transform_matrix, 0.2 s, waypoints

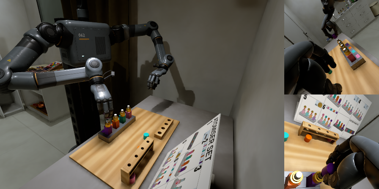R 454 -164 153, 3 -1 -100, 94 -35 4, 18, tips 16 29 123, 25 64 124, 6 63 124, -14 43 57. L 446 194 182, 5 -33 -94, -12 93 -34, 36, tips 17 -20 123, 26 -73 125, 6 -72 124, -13 -40 67. Camera 925 -482 493, -58 70 -40, 76 65 4
right matrix: 0.352 0.935 0.035 0.454 0.936 -0.352 -0.010 -0.164 0.003 0.036 -0.999 0.153; gripper: 0.018; thumb: 0.016 0.029 0.123; index: 0.025 0.064 0.124; middle: 0.006 0.063 0.124; ring: -0.014 0.043 0.057
left matrix: -0.992 -0.118 0.048 0.446 -0.127 0.934 -0.334 0.194 -0.006 -0.337 -0.941 0.182; gripper: 0.036; thumb: 0.017 -0.020 0.123; index: 0.026 -0.073 0.125; middle: 0.006 -0.072 0.124; ring: -0.013 -0.040 0.067

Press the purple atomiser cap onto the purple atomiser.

right matrix: 0.352 0.936 0.031 0.454 0.936 -0.352 -0.010 -0.164 0.001 0.033 -0.999 0.153; gripper: 0.003; thumb: 0.020 0.056 0.113; index: 0.024 0.050 0.119; middle: 0.006 0.050 0.118; ring: -0.013 0.042 0.057
left matrix: -0.992 -0.118 0.048 0.446 -0.127 0.934 -0.334 0.195 -0.006 -0.337 -0.941 0.182; gripper: 0.035
